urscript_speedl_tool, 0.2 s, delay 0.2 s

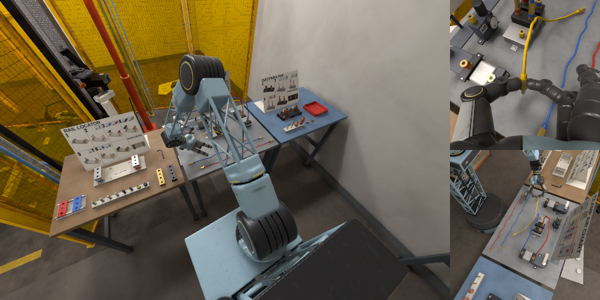R -196 835 762, 38 74 56, 77 8 -63, 7, tips 0 -18 158, 30 105 171, 0 12 161, -30 112 168. Camera 929, 0 77 64, 100 0 0

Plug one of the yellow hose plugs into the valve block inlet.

speedl(in_tool([0.101, -0.007, 0.103, 0.22, 0.64, -0.16]), a=5)
rq_move(255)
set_thumb([0.000, 0.006, -0.005])
set_index([0.000, 0.000, 0.000])
set_middle([0.000, -0.002, -0.005])
set_ring([0.000, 0.000, 0.000])
